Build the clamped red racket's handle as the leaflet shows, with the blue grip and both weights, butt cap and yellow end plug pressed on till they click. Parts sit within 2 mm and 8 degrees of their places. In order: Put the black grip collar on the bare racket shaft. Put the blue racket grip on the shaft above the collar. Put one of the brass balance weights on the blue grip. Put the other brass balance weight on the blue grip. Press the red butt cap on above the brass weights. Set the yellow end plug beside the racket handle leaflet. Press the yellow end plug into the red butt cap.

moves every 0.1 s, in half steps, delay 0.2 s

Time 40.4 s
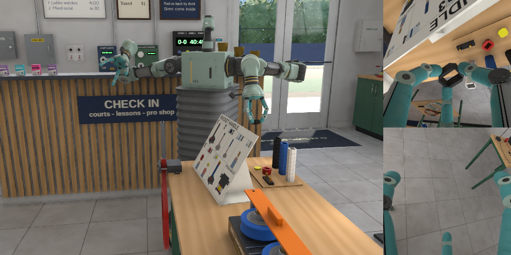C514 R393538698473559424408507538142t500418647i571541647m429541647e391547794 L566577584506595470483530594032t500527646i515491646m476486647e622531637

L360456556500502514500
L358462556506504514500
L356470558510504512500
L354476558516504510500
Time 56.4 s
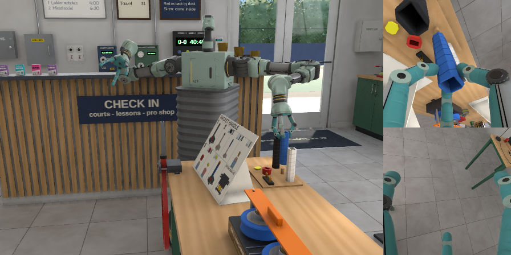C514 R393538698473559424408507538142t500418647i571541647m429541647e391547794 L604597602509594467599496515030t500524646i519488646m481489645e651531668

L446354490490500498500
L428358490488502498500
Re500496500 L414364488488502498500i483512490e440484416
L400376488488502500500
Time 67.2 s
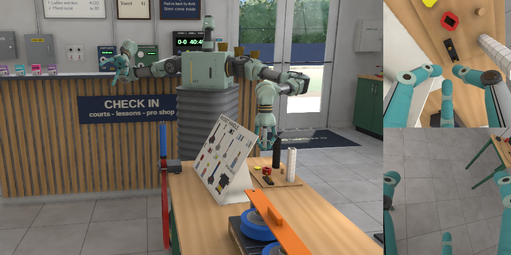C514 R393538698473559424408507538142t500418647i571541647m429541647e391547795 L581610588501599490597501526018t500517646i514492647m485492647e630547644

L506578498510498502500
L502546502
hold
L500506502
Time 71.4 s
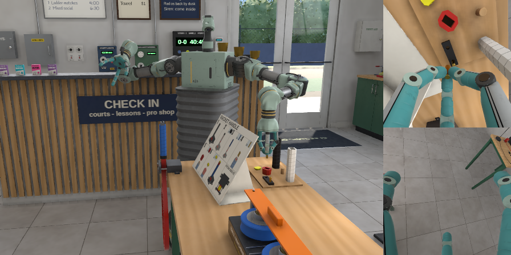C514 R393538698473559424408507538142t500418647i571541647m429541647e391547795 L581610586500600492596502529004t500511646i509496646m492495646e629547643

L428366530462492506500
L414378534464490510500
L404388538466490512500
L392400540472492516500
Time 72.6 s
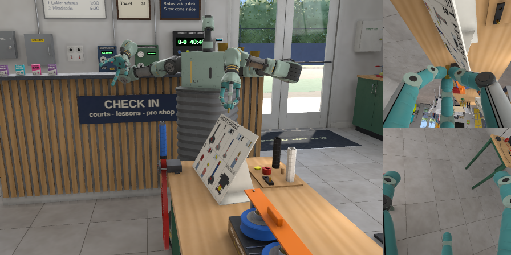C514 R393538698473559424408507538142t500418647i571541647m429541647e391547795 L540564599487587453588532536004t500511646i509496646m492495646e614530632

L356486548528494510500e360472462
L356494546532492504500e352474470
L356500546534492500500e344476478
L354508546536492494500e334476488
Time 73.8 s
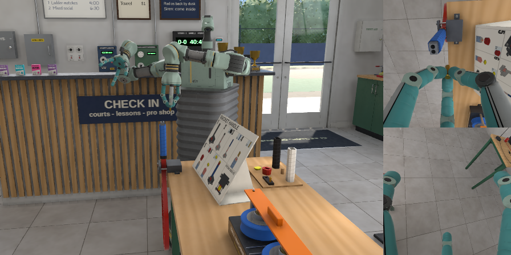C514 R393538698473559424408507538142t500418647i571541647m429541647e391547795 L475566620493600493581509558004t500511646i509496646m492496646e546520626

hold
L498510504
hold
hold
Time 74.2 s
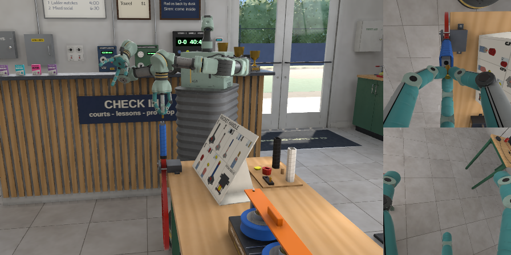C514 R393538698473559424408507538142t500418647i571541647m429541647e391547795 L465576624500600500580500560004t500511646i509496646m492496646e536524629

L502498502
hold
hold
hold
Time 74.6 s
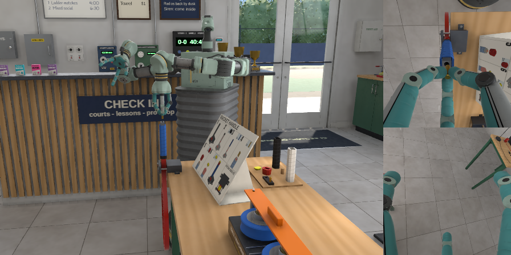C514 R393538698473559424408507538142t500418647i571541647m429541647e391547795 L465576624500600500580500560004t500511646i509496646m492496646e535525629

L506496500
hold
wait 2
L502500500498500502500
L502504498
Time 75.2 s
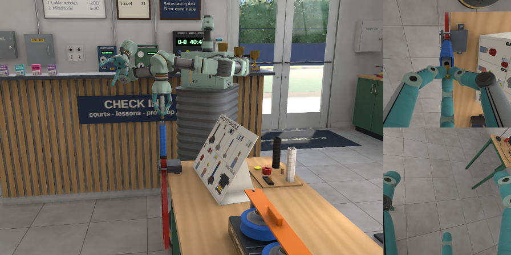C514 R393538698473559424408507538142t500418647i571541647m429541647e391547795 L465576624500600500580500560004t500511646i509496646m492496646e535525629

L502512498
L502520500
L502526502
L502526502
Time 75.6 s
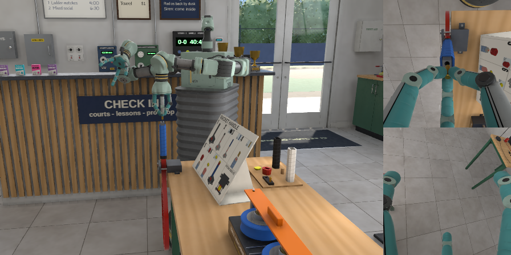C514 R393538698473559424408507538142t500418647i571541647m429541647e391547795 L465577623499600499580501560004t500511646i509496646m492496646e536525629

L504526500
L504524502
L504518502
hold
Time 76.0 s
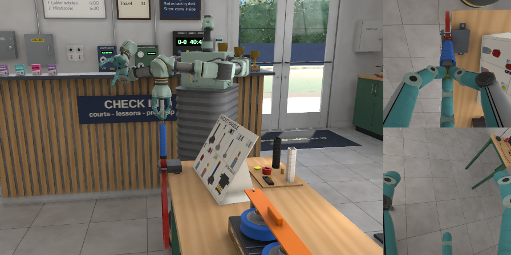C514 R393538698473559424408507538142t500418647i571541647m429541647e391547795 L465581623499600499580501560004t500511646i509496646m492496646e536528629

hold
hold
hold
Lt500494497i492504496m507504496
Lt500498499i497501499m503502499
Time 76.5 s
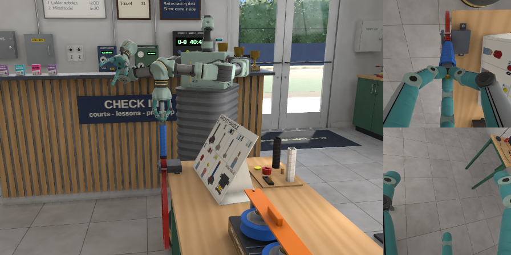C514 R393538698473559424408507538142t500418647i571541647m429541647e391547795 L465584623499600499580501560004t500511646i509496646m492496646e536530629

Lt500501500i501500500m499500500
Lt500502500i502499500m498499500
Lt500503500i503498500m497499500
Lt500504500i503498500m496498500
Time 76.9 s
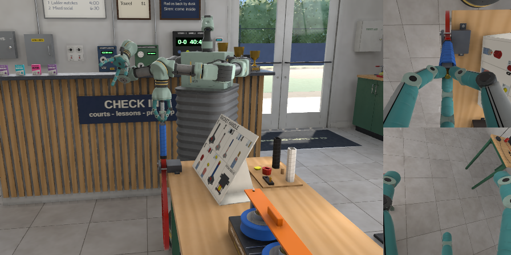C514 R393538698473559424408507538142t500418647i571541647m429541647e391547795 L465584623499600499580501560006t500512646i509495647m491495647e536530629

Lt500504500i504497500m495497500
hold
hold
hold
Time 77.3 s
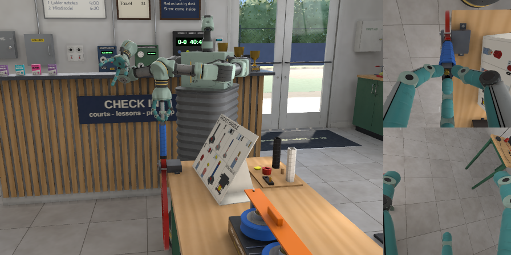C514 R393538698473559424408507538142t500418647i571541647m429541647e391547795 L465584623499600499580501560014t500516646i513493647m487493647e536530629

L504494500
L512472502498500502500
L526450502496500506500e524476490
L558432502490500510500e566468476
L590430500486498514500
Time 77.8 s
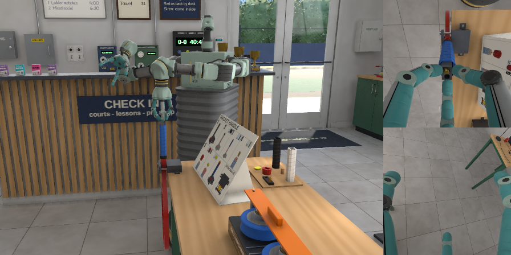C514 R393538698473559424408507538142t500418647i571541647m429541647e391547795 L465582623499600499580501560019t500517646i515492647m485492647e536530629

L620436498482498518500
L640448494478498520500
L652462490476500520500e666494480
L654466484472500516500e672502490
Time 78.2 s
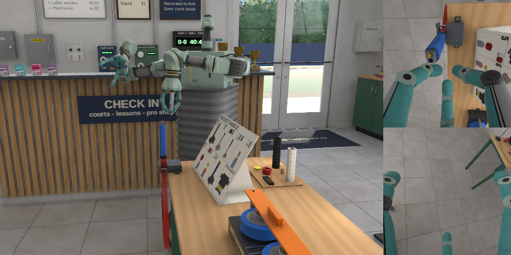C514 R393538698473559424408507538142t500418647i571541647m429541647e391546795 L477572623492599491579512560019t500517646i515492647m485492647e549524624

L654476478472500512500e666510502
L654480472472498508500e658508514
L654490468474498504500e652514524
L652496462474496500500e650520530
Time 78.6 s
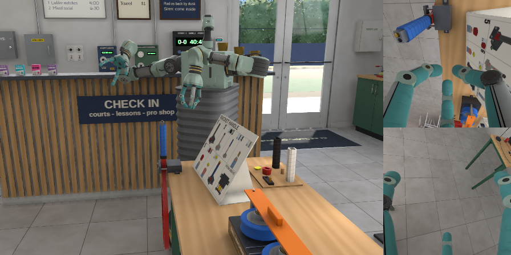C514 R393538698473559424408507538142t500418647i571541647m429541647e391547795 L500567619483596477577528557019t500517646i515492647m485492647e575524622

L650502456476496498500
L648508452478496494500
L646518448482496490500
L644524444486496486500
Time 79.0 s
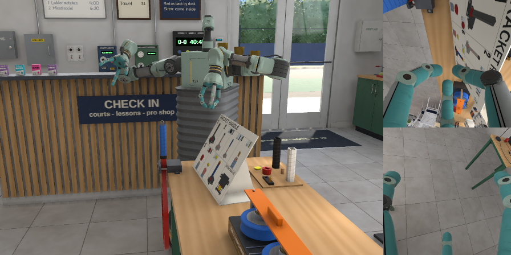C514 R393537698473559424408507538142t500418647i571541647m429541647e391547795 L522567613482592464576536554019t500517646i515492647m484492647e599526626

L638530440492496484500
L634538436496496484500
L630548432502496484500e578534552
L626556428506496484500
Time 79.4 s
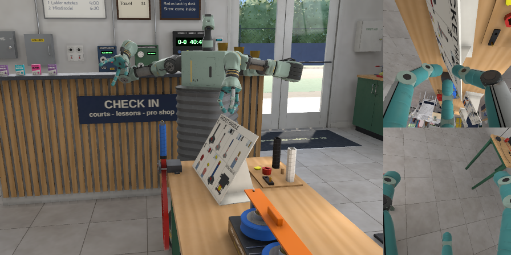C514 R393538698473559424408507538142t500418647i571541647m429541647e392547795 L544571604489590458577535553019t500517646i515492647m484492647e617530634

L620568428512496486500
L612574428518496488500
L604586428522498490500
L596598430526498492500
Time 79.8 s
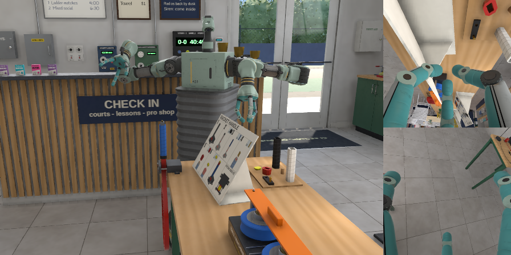C514 R393538698473559424408507538142t500418647i571541647m429541647e391547795 L562580593496592461579527556019t500517646i515492647m484492647e628535641

L584610434528498494500
L572620440532498498500
L560630448532500500500
L548636456534500500500
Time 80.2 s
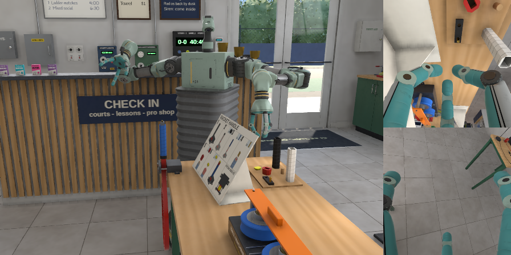C514 R393538698473559424408507538142t500418647i571541647m429541647e391547795 L576595582501597474579515560019t500517646i515492647m484492647e630539643

L536634468530500500500
L524628478528500502500
L516612488520500502500
L508594494514500502500
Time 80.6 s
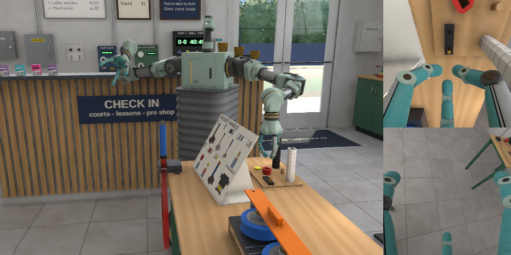C514 R393538698473559424408507538142t500418647i571541647m429541647e391547795 L583615576501600492579505561019t500517646i515492647m484492647e623547639

L504562500
L502534502
hold
hold
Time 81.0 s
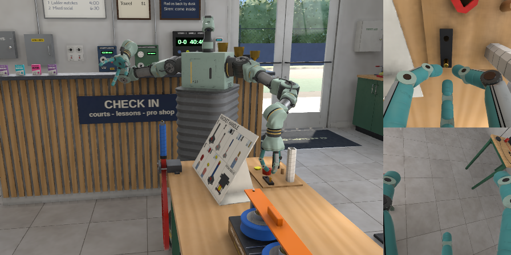C514 R393538698473559424408507538142t500418647i571541647m429541647e391547795 L585630575500600500579500562019t500517646i515492647m484492647e616555637

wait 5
L498496502
hold
hold
hold
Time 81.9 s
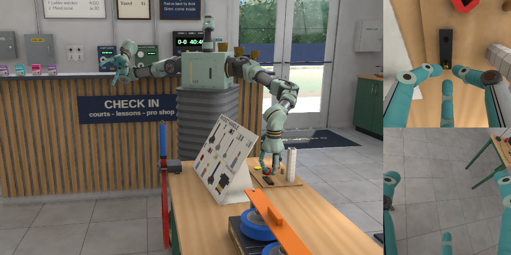C514 R393538698473559424408507538142t500418647i571541647m429541647e391547795 L585631575500600500579500562019t500517646i515492647m484492647e615555637

hold
L500512502
L500526502500498500500
L498538504
L498540502
